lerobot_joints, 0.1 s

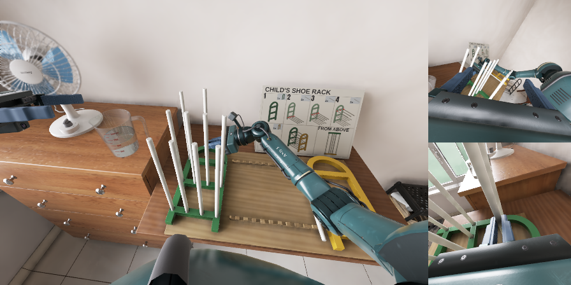R joints 37 20 -27 68 -91 62 -68, 596 -83 124, 30 86 -42, 94 -33 -1, 10. L joints 37 39 1 93 -57 89 -33, 462 224 410, 6 -100 -7, -95 -8 29, 110. Torso joints 487. Base. Camera 111 -16 582, 73 -14 -67, -19 -98 0
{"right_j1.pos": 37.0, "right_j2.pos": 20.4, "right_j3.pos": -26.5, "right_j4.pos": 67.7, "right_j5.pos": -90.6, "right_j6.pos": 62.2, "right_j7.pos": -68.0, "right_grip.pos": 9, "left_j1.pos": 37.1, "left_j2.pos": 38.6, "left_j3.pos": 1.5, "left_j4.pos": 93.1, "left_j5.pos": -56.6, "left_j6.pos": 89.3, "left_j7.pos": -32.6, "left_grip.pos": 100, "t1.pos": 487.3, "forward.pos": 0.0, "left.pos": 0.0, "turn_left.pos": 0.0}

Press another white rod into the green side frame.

{"right_j1.pos": 36.6, "right_j2.pos": 19.8, "right_j3.pos": -26.5, "right_j4.pos": 66.0, "right_j5.pos": -90.2, "right_j6.pos": 61.8, "right_j7.pos": -70.2, "right_grip.pos": 0, "left_j1.pos": 37.1, "left_j2.pos": 38.6, "left_j3.pos": 1.5, "left_j4.pos": 93.1, "left_j5.pos": -56.6, "left_j6.pos": 89.3, "left_j7.pos": -32.6, "left_grip.pos": 100, "t1.pos": 487.3, "forward.pos": 0.0, "left.pos": 0.0, "turn_left.pos": 0.0}
